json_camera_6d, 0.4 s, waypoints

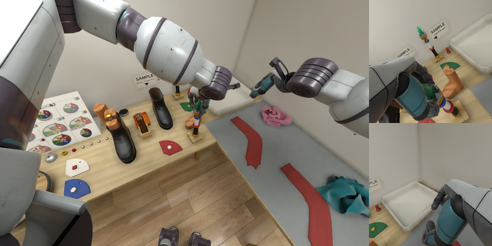R 330 -152 613, -37 28 88, 61 -64 46, 18, tips 24 31 133, 25 85 135, 9 55 93. L 70 -76 659, -1 63 78, 44 70 -56, 45, tips 22 -24 153, 34 -90 155, 8 -89 155. Base. Camera 1505, 0 -62 -78
{"right": {"position": [0.330, -0.152, 0.613], "rotation": [-0.697, -0.714, -0.063, 0.614, -0.640, 0.462], "gripper": 0.018, "thumb": [0.024, 0.031, 0.133], "index": [0.025, 0.085, 0.135], "middle": [0.009, 0.055, 0.093]}, "left": {"position": [0.070, -0.076, 0.659], "rotation": [0.899, -0.336, 0.279, 0.437, 0.703, -0.561], "gripper": 0.045, "thumb": [0.022, -0.024, 0.153], "index": [0.034, -0.090, 0.155], "middle": [0.008, -0.089, 0.155]}, "base": [0.000, 0.000, 0.000]}

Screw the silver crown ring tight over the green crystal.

{"right": {"position": [0.330, -0.152, 0.614], "rotation": [-0.707, -0.704, -0.066, 0.602, -0.648, 0.466], "gripper": 0.019, "thumb": [0.024, 0.031, 0.133], "index": [0.025, 0.085, 0.135], "middle": [0.009, 0.054, 0.092]}, "left": {"position": [0.070, -0.074, 0.660], "rotation": [0.888, 0.367, -0.278, -0.460, 0.690, -0.559], "gripper": 0.031, "thumb": [0.023, -0.041, 0.150], "index": [0.033, -0.082, 0.153], "middle": [0.008, -0.081, 0.152]}, "base": [0.001, 0.000, 0.000]}
